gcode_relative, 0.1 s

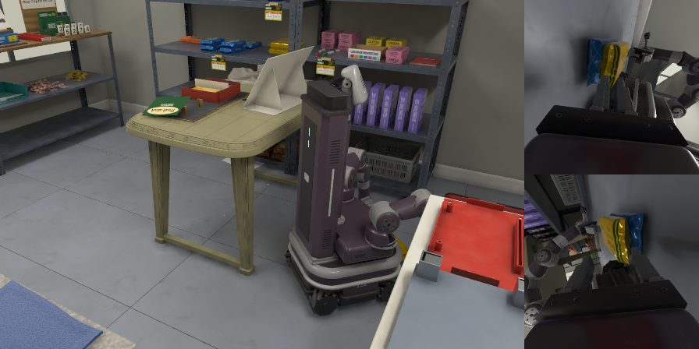R 356 -47 109, 1 95 -30, 1 -30 -95, 67. L 357 248 89, -1 -96 -29, -1 -29 96, 14. Base. Camera -807 -1428 1370, 25 86 -45, 96 -28 1

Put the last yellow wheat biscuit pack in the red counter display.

T1 G91 G1 X-0.8 Y6.6 Z-6.2 A1.0 B-0.3 C-0.3 S67.4
T2 G91 G1 X-0.1 Y-7.6 Z-8.8
